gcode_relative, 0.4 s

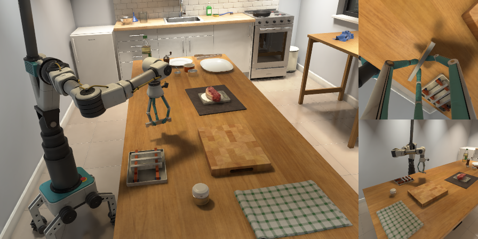R 368 -536 92, 1 0 -100, -38 -92 -1, 25, tips 0 -5 198, 21 14 199, -21 14 200. Base. Camera -413 -1569 783, 59 66 -47, 73 -68 -4

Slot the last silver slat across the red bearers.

G91 G1 X-81.2 Y-70.9 Z0.1 A0.1 B-0.2 C-5.2 S9.8
